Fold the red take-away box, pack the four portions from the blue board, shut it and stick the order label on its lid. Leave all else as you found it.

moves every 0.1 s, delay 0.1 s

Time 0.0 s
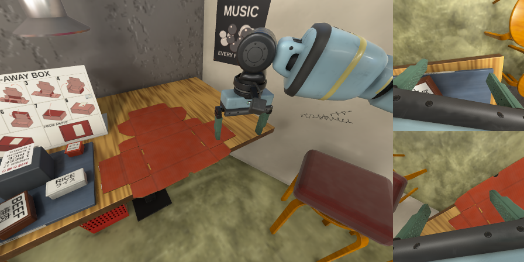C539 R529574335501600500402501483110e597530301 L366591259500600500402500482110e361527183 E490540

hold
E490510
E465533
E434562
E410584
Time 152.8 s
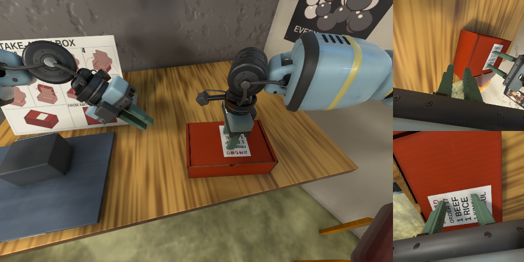C549 R524595321500600500493500600048e595530292 L468579323562579504578438505018e377521271 E500550

R501507488
R500511496
R500499500
R503481500
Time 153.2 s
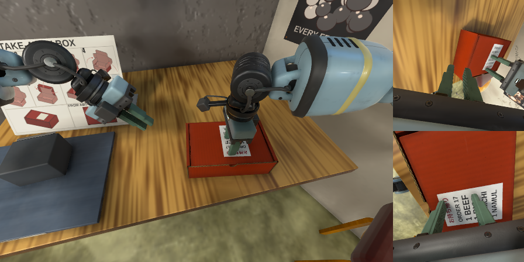C549 R525597317500600500493500600047e597529291 L468579323562579504578438505018e377521271 E500550

R518471501
R534470501
R545476500
R549482500e537493474
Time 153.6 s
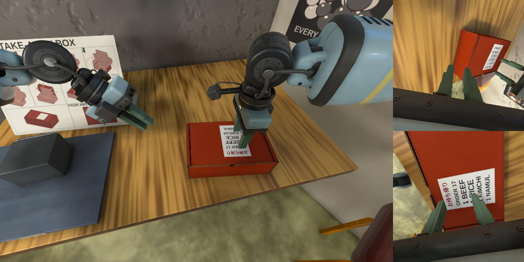C549 R532586317500600500493500600048e603525287 L468579323562578504578438505018e377521271 E500550

R550486500
R551488499500500499500
R551489499
R548490500
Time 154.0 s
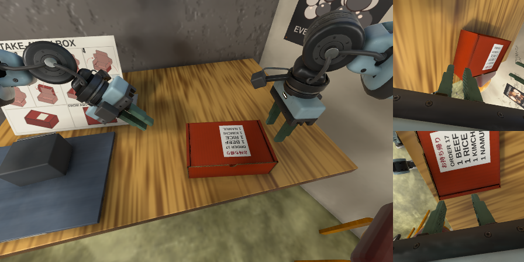C549 R553580317500600500493500600048e619524275 L468579323562579504578438505018e377521271 E500550

R530494500
hold
hold
R499500500
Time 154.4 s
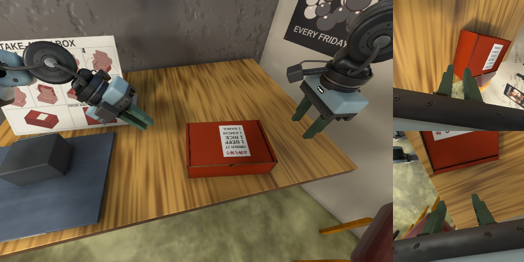C549 R567577317500600500493500600048e626526268 L467579323562579504578438505018e377521271 E500550

R503498499500500500540 L499498498500500501540
R515490496500500500540e508494488 L491485490500500501540
R526483493500500500540e513495481 L484474482500500500540
R519487494501500500526 L488480485500500499540
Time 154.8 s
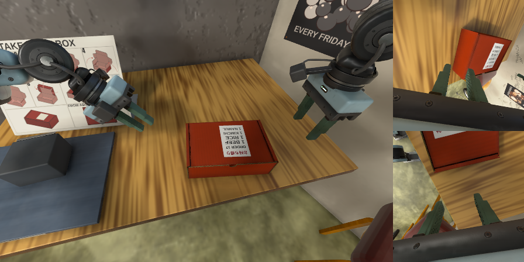C550 R569575316500600500493500600063e628525265 L466577321561579504579439505037e376520268 E500550

R507496498 L496494495500500500529
L500501501
hold
hold
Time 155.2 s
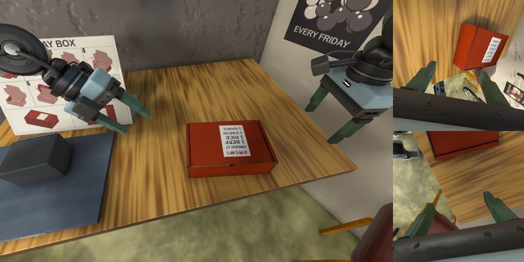C549 R574572315500600500493500600089e630524262 L463571318561579504579439505080e372519264 E500550

hold
hold
hold
hold
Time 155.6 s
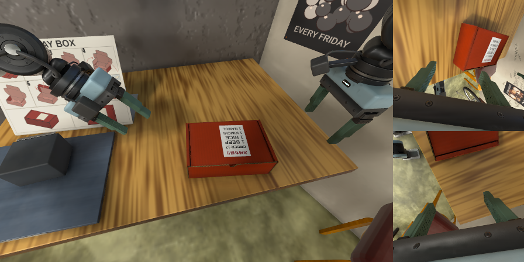C549 R574572315500600500493500600089e630524262 L463571318561579504579439505080e372519264 E500550

hold
hold
hold
hold
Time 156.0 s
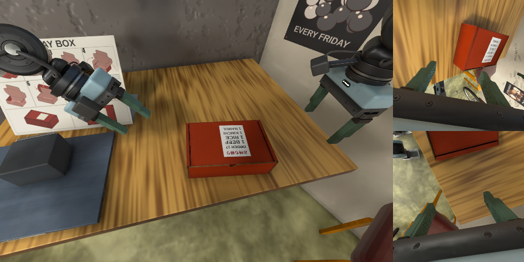C549 R574572315500600500493500600089e630524262 L463572318561579504579439505080e372519264 E500550

hold
hold
hold
hold
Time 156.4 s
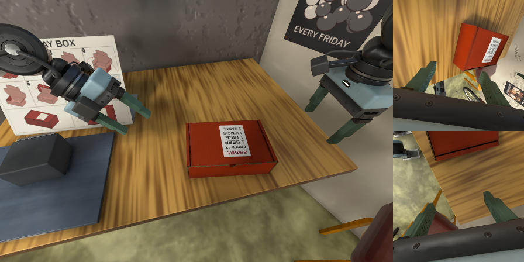C549 R574572315500600500493500600089e630524262 L463572318561579504579439505080e372519264 E500550

done
